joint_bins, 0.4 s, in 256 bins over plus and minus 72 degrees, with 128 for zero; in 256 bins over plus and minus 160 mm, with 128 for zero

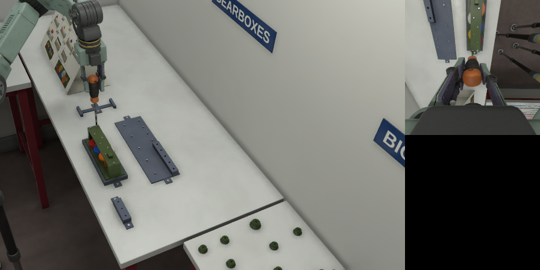R joints -23 115 60 118 -127 -102 6, 461 -246 1048, 0 0 -100, -92 38 0, 31. Torso joints 613. Base. Camera -321 -1193 1921, 63 41 -66, 61 -79 9

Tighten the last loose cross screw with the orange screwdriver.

127 130 129 128 127 129 51 3 128 128 128 128
